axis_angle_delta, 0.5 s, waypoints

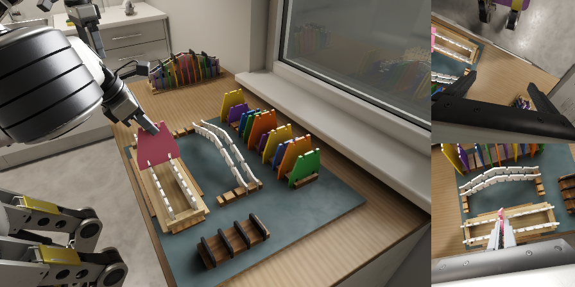R 380 -218 177, 46 -11 -88, -22 -98 0, 6. L 391 103 294, 0 0 -100, 0 100 0, 110. Base. Camera 179 -728 528, 48 63 -61, 77 -64 -5

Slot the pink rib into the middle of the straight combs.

right position: 0.0 0.0 -4.0; rotation: 0.95 0.26 0.19 0.5; gripper: 0.0
left position: 0.0 0.0 0.0
base: 0.0 0.0 0.0
